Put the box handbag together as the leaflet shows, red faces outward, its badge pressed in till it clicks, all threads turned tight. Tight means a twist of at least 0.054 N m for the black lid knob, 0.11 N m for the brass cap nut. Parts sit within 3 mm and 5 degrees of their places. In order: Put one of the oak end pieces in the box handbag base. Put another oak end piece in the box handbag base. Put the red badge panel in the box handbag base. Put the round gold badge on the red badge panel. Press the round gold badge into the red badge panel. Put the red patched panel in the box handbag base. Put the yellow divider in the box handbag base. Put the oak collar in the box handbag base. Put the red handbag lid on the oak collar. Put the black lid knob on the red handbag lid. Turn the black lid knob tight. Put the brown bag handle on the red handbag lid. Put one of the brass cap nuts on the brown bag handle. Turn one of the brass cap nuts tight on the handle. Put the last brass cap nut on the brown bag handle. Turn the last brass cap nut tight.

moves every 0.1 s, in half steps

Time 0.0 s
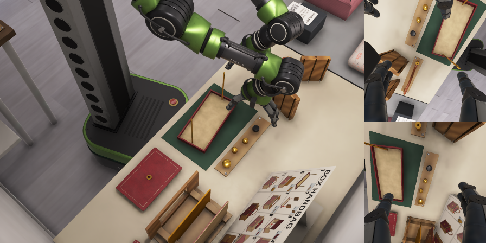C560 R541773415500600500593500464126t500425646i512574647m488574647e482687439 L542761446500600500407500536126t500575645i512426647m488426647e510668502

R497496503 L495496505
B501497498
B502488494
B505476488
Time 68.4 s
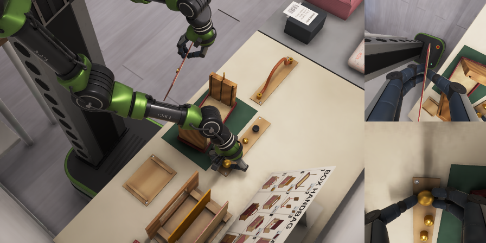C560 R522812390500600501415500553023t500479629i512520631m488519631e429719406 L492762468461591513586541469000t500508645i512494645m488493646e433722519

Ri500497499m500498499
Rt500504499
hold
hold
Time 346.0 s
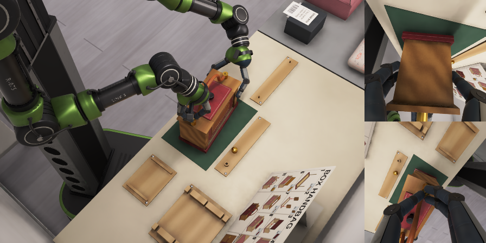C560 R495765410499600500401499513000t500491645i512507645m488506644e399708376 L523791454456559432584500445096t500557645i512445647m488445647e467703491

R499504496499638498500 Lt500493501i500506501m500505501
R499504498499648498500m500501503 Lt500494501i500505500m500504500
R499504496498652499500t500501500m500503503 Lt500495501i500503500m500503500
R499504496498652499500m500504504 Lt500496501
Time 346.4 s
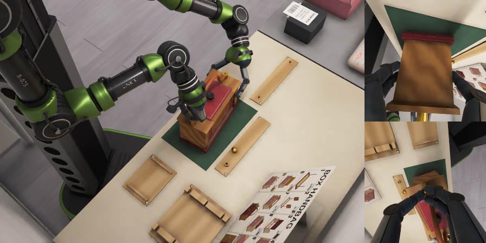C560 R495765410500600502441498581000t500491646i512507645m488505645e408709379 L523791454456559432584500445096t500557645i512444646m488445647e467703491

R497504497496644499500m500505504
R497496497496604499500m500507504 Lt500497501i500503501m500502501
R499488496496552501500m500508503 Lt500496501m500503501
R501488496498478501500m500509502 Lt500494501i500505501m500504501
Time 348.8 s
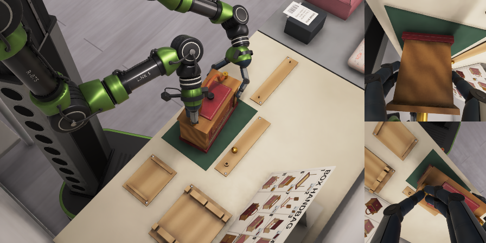C560 R495764409501600501489499599000t500491646i512507645m488507647e417708384 L523791454456559432584500445095t500556646i512445647m488445647e467703491

R499488496498446501500m500508501
R499492498498394501500m500501499
R499496498500366500500m500496498 Lt500493501i500507501m500506501
R500498500499356498500m500495498 Li500506501
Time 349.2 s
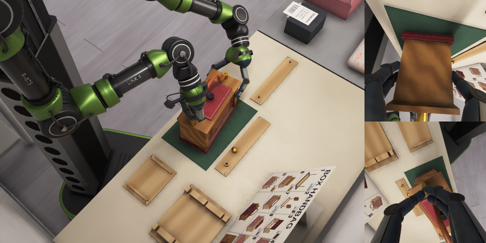C560 R495763409499600501438499579000t500491646i512507645m488510647e411709381 L523791454456559432584500446095t500557646i512445647m488445647e466703491

R502498499499354498500m500496498 Lt500494501m500505501
R502498501501354496500 Lt500493500m500506500
R501496502501358496500 Lt500490500i500508500m500508500
R502500501503378495500m500499500 Lt500489501i500510501
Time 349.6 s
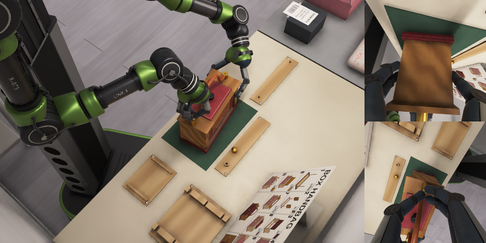C560 R495763410498600500400498509000t500491646i512507645m488507645e401708376 L523791454456559432584500445094t500556645i512445647m488445647e467703491

R502508501503420495500 Lt500491501i500508501m500507501
R502516499501476496500 Lt500494501i500506501m500505501
R498514499501538498500 Lt500496501i500504501m500504501
R497508497500586500500 Li500504500m500504500
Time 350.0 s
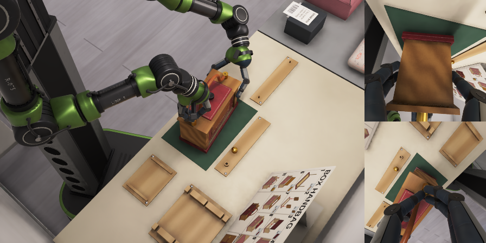C560 R496765410500600500400500492000t500491646i512506645m488506645e399708375 L523791454456559432584500445095t500557645i512444647m488445647e467703491

R497504497500620500500 Lt500494500i500506500m500505500
R497504497499638498500 Lt500490501i500508501m500507501
R497504497499648498500t500499500i500504503 Lt500489501i500508501m500508501
R496502495498652499500i500505503m500500501 Lt500491501i500507501m500506501
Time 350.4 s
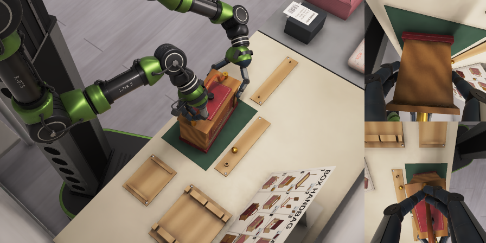C560 R495765410500600502425499566000t500491645i512505645m488507645e405709378 L523791454456559432584500445095t500556645i512445647m488445647e467703491

R496502495498652499500i500506503 Lt500493501i500506501
R495502497498644499500i500507503m500499501 Lm500505500
R495492495496604499500
R495484495496560501500 Lt500492500i500507500m500507500
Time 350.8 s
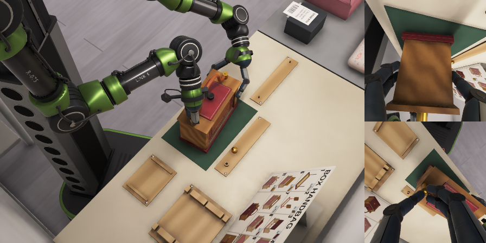C560 R495765410501600501483499599002t500490646i512511648m488508647e416708384 L523791454456559432584500445095t500557645i512444647m488445647e467703491

R495482495t500501500i500495497m500497497 Lt500491501i500508501
Rm500497496 Lt500492501
Rm500499499 Lt500494501i500506501m500506501
R500498500m500501501 Lm500505501
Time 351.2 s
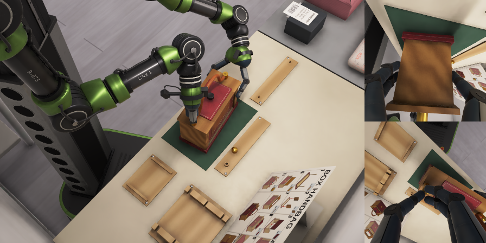C560 R495763409501600500494500600000t500491645i512507645m488505644e418708385 L523791454456559432584500445095t500557645i512445647m488445647e466703491

Li500505500
Lt500492500i500506500m500506500
Lt500491501i500508501m500507501
Li500508501
Lt500493501i500506501m500506501
hold
Lm500506500
Lt500492501i500507500m500507500
Li500508500
hold
R498498499500492500500 Lt500493501i500506501m500505501
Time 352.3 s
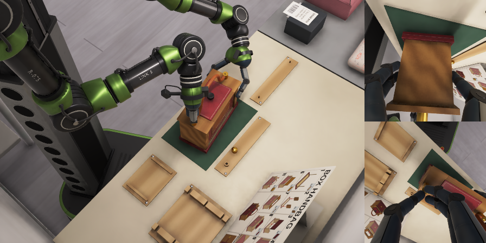C560 R495763409500600500494500600000t500491645i512507645m488506645e418708385 L523791454456559432584500445095t500557645i512445647m488445647e466703491

R499500498500454500500 Lt500494501i500505501
R504500499502408499500 Lt500495501i500504501m500504501
R504500499502374499500 Lt500493500i500506500m500505500
R501498498500358500500 Lt500490500i500509500m500508500
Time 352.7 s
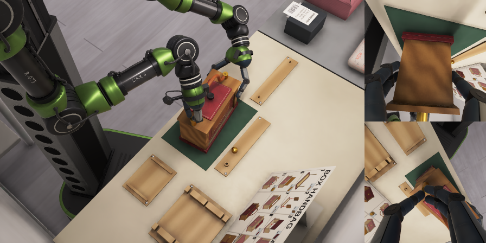C560 R496763409500600501456499590000t500491645i512507645m488506645e413709382 L523791454456559432584500445095t500557646i512444647m488444647e466703491

R501498498499354498500 Lt500488501i500510501m500510501
R502498499499352496500 Lt500490501i500508501m500508501
R501498502501356496500 Lt500493501i500506501m500505501
R501498502501364496500 Lt500496500i500504500m500504500
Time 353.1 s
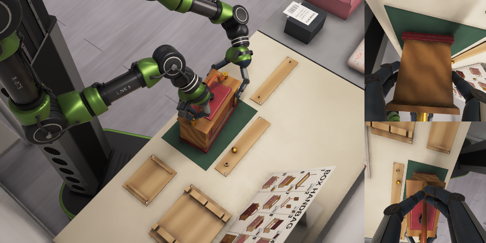C560 R496763410498600500404498528000t500491645i512507645m488506645e402709377 L523791454456559432584500445095t500556645i512444647m488445647e467703491

R502504501503398495500 Lm500503500
R502514499503444495500 Lt500496501m500504500
R499516498501508498500 Lt500497501i500503500m500503500
R498512499502564499500
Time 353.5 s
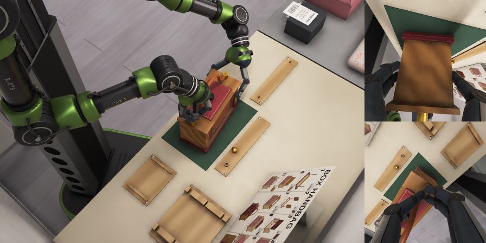C560 R496765410499600500401499488000t500491645i512507645m488506645e399708376 L523791454456559432584500445096t500557645i512444647m488445647e467703491

R497506497500606500500 Lm500502500
R499504496499630498500m500501501 Lt500495501i500504501m500503501
R499504496499644498500m500503502 Lt500494501
R499504496498650499500m500504503 Lt500493501i500505501m500505501
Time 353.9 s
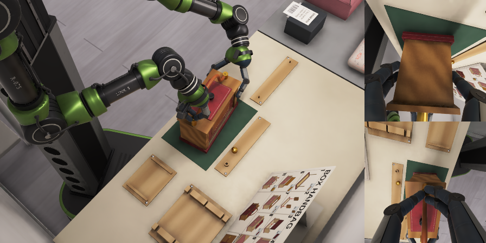C560 R496765409499600501413498549000t500491646i512507645m488505644e404709377 L523791454456559432584500446096t500557646i512444647m488444647e467703491

R499504498498652499500m500504504 Lt500491500i500507500m500507500
R498504499496652499500m500503504 Lt500488500i500510500m500510500
R497498497496626499500
R499490496496582501500m500505504 Lt500491501i500507501m500507501
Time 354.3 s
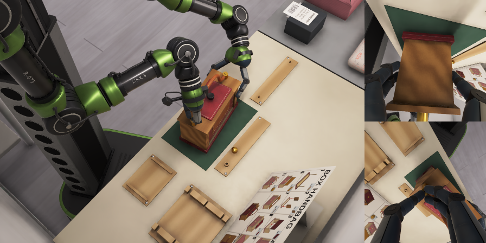C560 R495765409501600502476499597000t500491646i512507645m488505646e415708384 L523791454456559432584500445094t500557645i512445647m488445647e467703491

R499486496m500506503 Lt500493501i500505501m500505501
Rm500505501 Lt500495501i500504501m500504501
Rm500501498 Lt500497500i500504500m500503500
Rm500497497 Li500504500
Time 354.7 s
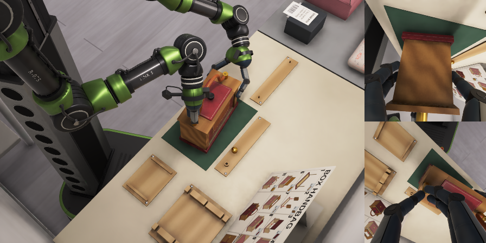C560 R496763409500600500493500600000t500491646i512507645m488510648e418708385 L523791454456559432584500445095t500557645i512444647m488444647e466703491

Li500505500m500505500
Lt500496501i500504500m500503500
Rm500498500 Lt500497501i500502500m500502500
Lm500501500
Rm500499500 Lt500498500
hold
Lt500497501
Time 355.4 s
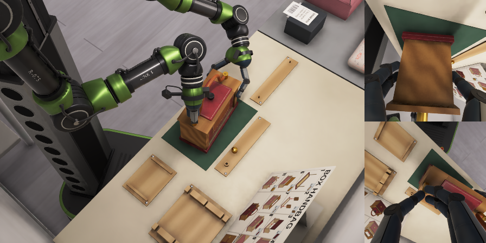C560 R495763409500600500494500600000t500491646i512507645m488506646e418708385 L523791454456559432584500446097t500558645i512444646m488444646e466703491

Lt500498501
Li500502501
Lt500496501i500503501m500503501
Lt500492501i500506501m500506501
R498500499499480498500t500491500i500510501m500511501 Lt500489501i500509501m500509501
R500500500499444498500t500488500i500513501m500514501 Lt500487501i500511501m500510501
R500498500499412498500
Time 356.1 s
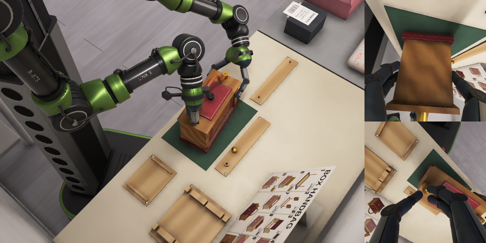C560 R496763409500600500483500599012t500484646i512514646m488514646e417708384 L523791454456559432584500445094t500556646i512445647m488445647e466703491

R502498499500392500500 Lt500488500
R500498500500384500500 Lt500489500i500510500
R500498500499382498500 Lt500490500i500509500m500509500
R500498500499382498500i500501500 Lt500491501i500507501m500507501
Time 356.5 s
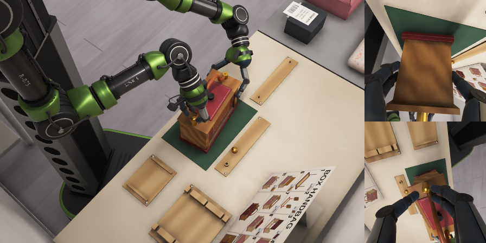C560 R496763409499600500435499576023t500479646i512519646m488520647e408709380 L523791454456559432584500445094t500556645i512445647m488445647e467703491

R500498500501382498500 Lt500493501i500506501m500505501
R500498500501382498500 Lt500495501i500504501m500504501
R500498500501382498500 Lt500496500i500504500m500504500
R500506500501402496500 Lt500494500i500505500m500505500
